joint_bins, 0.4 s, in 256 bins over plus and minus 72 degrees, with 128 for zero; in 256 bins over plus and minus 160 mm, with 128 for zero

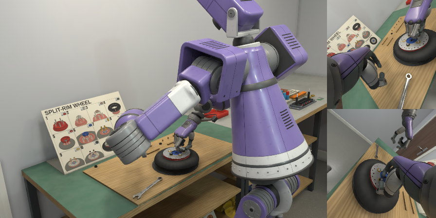R joints 61 46 -86 110 68 -34 -27, 340 -22 67, 9 11 -99, 8 99 12, 7, tips 18 32 107, 19 63 108, 6 43 72, -10 41 64. L joints 25 66 -40 129 39 -52 27, 357 196 122, 0 0 -100, -86 51 0, 9, tips 17 -30 106, 18 -64 108, 6 -43 74, -10 -40 66. Torso joints 516. Base. Camera -591 967 709, 69 -65 -31, -70 -71 -5

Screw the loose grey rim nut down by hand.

142 110 124 103 176 89 40 18 128 128 128 127 128 128 128 128 129 128 128 129 128 128 128 128 128 128 128 24 128 128 128 128 128 128 128 128 128 128 128 128 128 128 128 128
